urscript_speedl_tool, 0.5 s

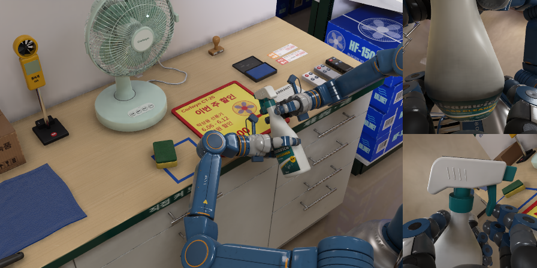R 204 904 1119, -89 -1 -46, -32 72 62, 54, tips 0 -40 117, 15 41 118, -15 32 118. L 224 952 1030, 95 20 22, 30 -77 -57, 96, tips 0 54 116, 15 -65 118, -15 -65 117. Camera 1995, -1 66 75, 100 1 0

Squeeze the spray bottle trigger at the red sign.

speedl(in_tool([0.000, 0.000, 0.000, 0.00, 0.00, 0.00]), a=5) # right
rq_move(226) # right
set_thumb([0.000, 0.049, -0.019]) # right
set_index([0.000, -0.044, -0.013]) # right
set_middle([0.000, -0.018, -0.012]) # right
speedl(in_tool([0.000, 0.000, 0.000, 0.00, 0.00, 0.00]), a=5) # left
rq_move(75) # left
set_thumb([0.000, 0.000, 0.000]) # left
set_index([0.000, 0.000, 0.000]) # left
set_middle([0.000, 0.000, 0.000]) # left
